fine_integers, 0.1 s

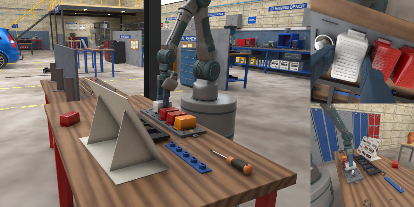R 356 52 944, 0 0 -100, 7 100 0, 54. Base. Camera 1096 1183 1301, -50 -83 -25, -86 51 1
35581,5187,94380,1166,31351,-42,5390,0,0,0

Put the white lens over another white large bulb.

35660,5344,94176,1166,31306,59,4728,0,3,0
